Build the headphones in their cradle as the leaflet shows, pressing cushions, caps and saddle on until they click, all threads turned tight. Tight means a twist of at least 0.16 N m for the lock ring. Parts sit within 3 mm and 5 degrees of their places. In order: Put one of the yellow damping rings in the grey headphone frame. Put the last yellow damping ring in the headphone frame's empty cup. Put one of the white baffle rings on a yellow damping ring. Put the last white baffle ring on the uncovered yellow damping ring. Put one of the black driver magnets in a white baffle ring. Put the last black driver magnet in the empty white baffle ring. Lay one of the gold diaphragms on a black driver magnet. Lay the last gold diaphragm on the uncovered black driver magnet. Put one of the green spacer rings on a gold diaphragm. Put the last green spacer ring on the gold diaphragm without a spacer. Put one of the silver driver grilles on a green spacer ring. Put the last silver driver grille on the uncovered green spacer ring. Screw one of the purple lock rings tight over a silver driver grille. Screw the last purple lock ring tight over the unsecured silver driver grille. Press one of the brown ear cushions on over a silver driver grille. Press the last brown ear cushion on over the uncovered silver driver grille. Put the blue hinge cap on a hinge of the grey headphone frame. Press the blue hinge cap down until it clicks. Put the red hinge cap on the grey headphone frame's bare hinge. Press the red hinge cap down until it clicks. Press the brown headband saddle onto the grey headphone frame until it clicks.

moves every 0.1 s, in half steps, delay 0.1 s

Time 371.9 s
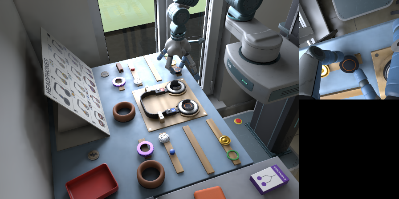C544 R523685492500600500431500428035t500473657i608500650m500528657r390500650e558558503

R500456496i492500504r506500503
R498444480i493500504r505500503
R495446462
R489464434i496500502r504500502
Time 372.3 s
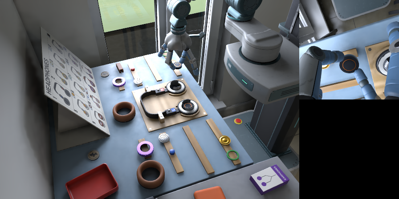C544 R523676489500600500431500428035t500473657i600500654m500528657r397500654e564555504

R488486412500502500500
R486498402
R488504406
R492516428r502500500
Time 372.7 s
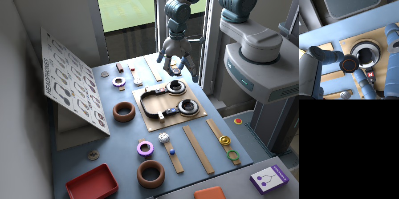C544 R521673471500600500430500429035t500473657i597500656m500528657r401500655e563554498

R495524454500500500500
R498516480
hold
R500500500
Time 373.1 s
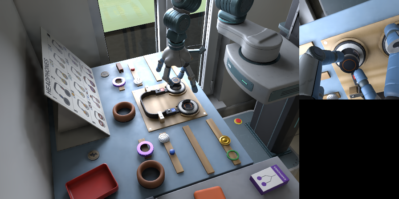C544 R520676463500600501430501429035t500473657i597500656m500528657r403500655e557556491

hold
hold
R500506500
R500514500500506500500
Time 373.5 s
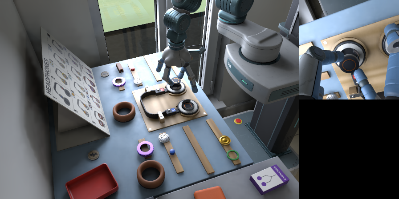C544 R520677463500600500430500429035t500473657i597500656m500528657r403500655e557556491

R500514500500536500500e496512496
R500508500500566500500
R500506500500582500500
R498506500500586500500
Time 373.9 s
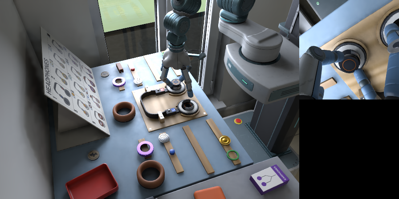C544 R520679463500600500411500455035t500473657i597500656m500527657r403500655e556558490

R500506500500586500500
R500506500500580502500
R500506500500550502500
R500502500
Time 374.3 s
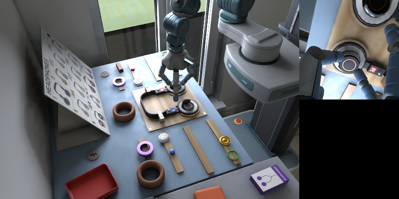C544 R520681463500600500401500512035t500473657i597500656m500527657r403500655e555558489

R500500500498502500500
hold
hold
Rt500502499m500495498
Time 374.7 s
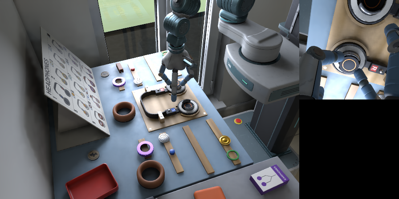C544 R520681463500600500401500515035t500473657i597500656m500527657r403500655e555558489

Rt500501500m500501500
Rt500498500m500502500
Rt500496500m500504500
hold
Ri502500499r498500499
Ri508500496r492500496
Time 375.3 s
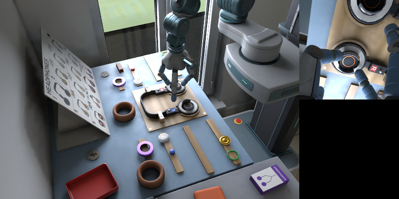C544 R520681463500600499401500515042t500469657i597500656m500531657r403500655e555558489

Rt500499500i517500490m500501500r484500491
Ri518500489r485500491
Ri517500488r484500489
Ri512500491r488500491
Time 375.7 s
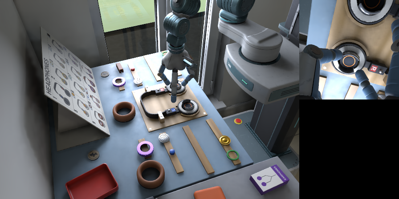C544 R520681463500600500401500515045t500468657i611500648m500532657r390500648e555558489

Ri508500494r490500493
hold
R500496500i502500498
R502478498r499500499
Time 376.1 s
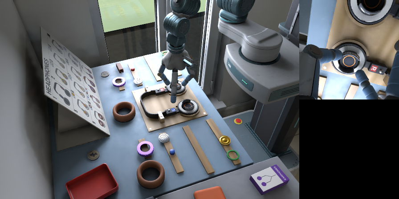C544 R520681463500600500401500515045t500468657i623500639m500532657r377500639e555558489

R504458492t500496500m500503500
R515460472
R527474449502498500500
R538488425502496500500
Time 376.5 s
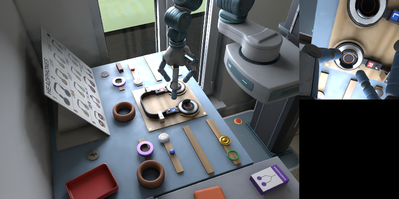C544 R521674460500600499401500515050t500465657i624500638m500534657r376500638e559556491

R546496411500494500500e507506460
R550500405500492500500e505510454
R552500405500492498500
R552500401498494498500
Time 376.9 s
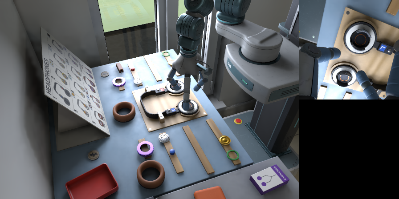C544 R530673443500600500401500511052t500464657i624500638m500535657r376500638e560556483

R552500403498494500500
R552500405500494500500
R550500403500494500500
R550500403498492500500
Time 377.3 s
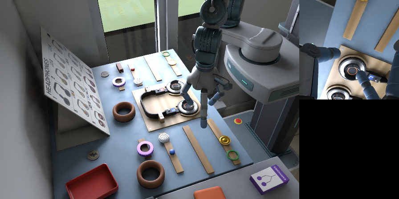C544 R541673423500600501400500507052t500464657i624500638m500535657r376500638e560558471

R552500405498492500500
R550504407498494500500e509526436
R546510413498494500500
R533522437
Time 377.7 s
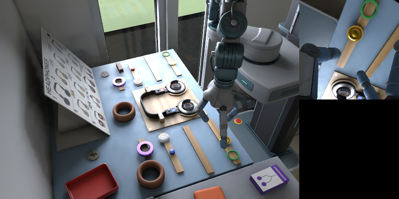C544 R552673402500600501400500502052t500464657i624500638m500535657r376500638e561562457

R519532462
R506524484
hold
hold
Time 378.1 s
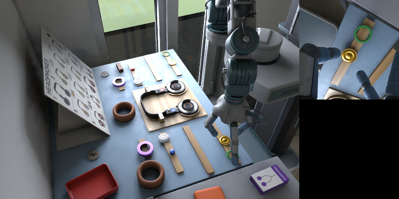C544 R557678393500600500400500500052t500464657i624500638m500535657r376500638e562567448

R500500502
hold
R500512502
R502534502
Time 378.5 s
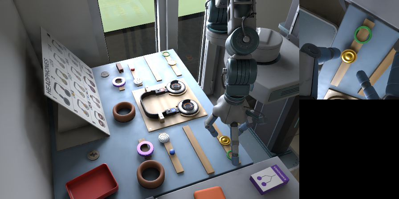C544 R557678393500600500400500500052t500464657i624500638m500535657r376500638e562567448

R502546502
R500540500
R498524500500500500500
R500510500
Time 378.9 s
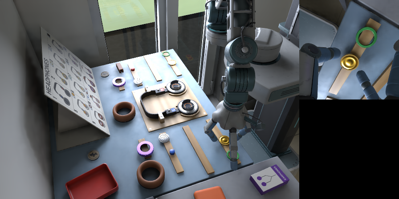C544 R557686393500600500400500500052t500464657i624500638m500535657r376500638e561570444

hold
hold
Rt500511500m500488500
hold
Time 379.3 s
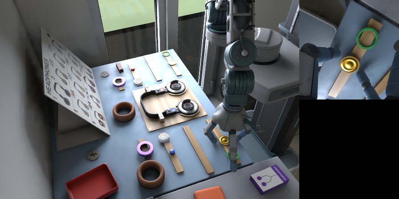C544 R557687393500600500400500500052t500464657i624500638m500535657r376500638e561571444

Rt500511500
Rt500502499m500496498r501500500
Rt500504497i496500503m500491495r504500503
Ri493500506m500490495r507500506
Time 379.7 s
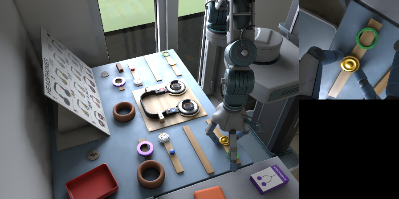C544 R557687393500600500400500500036t500473658i624500638m500528659r376500638e561571444

Rt500507498m500489496r507500505
Ri493500505m500491497r507500505
Ri493500505r507500505
Ri493500505r507500505
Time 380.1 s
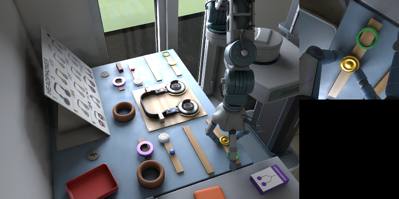C544 R557687393500600500400500500035t500473657i617500644m500527657r384500644e561571444

Ri493500505m500490496r507500505
R500496500i493500505r507500505
R500476500i493500504r507500504
R498454502i493500504r508500504
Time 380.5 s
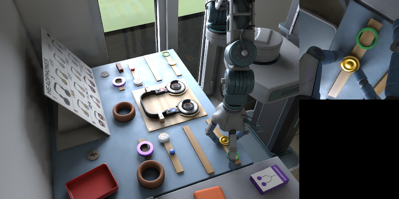C544 R557687393500600500400500500035t500473657i608500650m500527657r392500650e561571444

R492440512r508500504
R481438526i495500503r506500503
R467456549
R452478569502498500500
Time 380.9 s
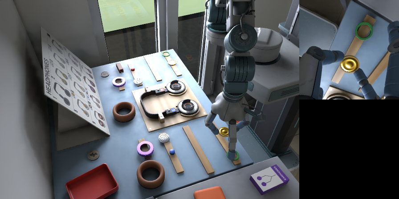C544 R555676395500600499400500500035t500473657i602500654m500527657r401500655e561564451

R444494581
R440498585e493488562
R440500587
R442500587500498500500
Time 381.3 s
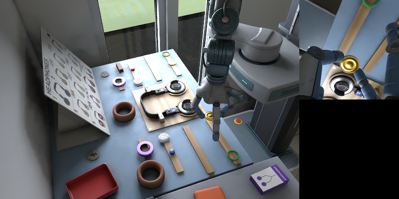C544 R544673411500600500400500499035t500473657i599500655m500527657r402500655e559560464

R442504583
R448510577
R463520557
R477530534
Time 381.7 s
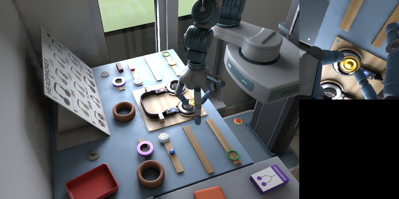C544 R533674429500600499400500498035t500473657i599500655m500527657r402500655e557558474

R490522514
R498508504
hold
hold
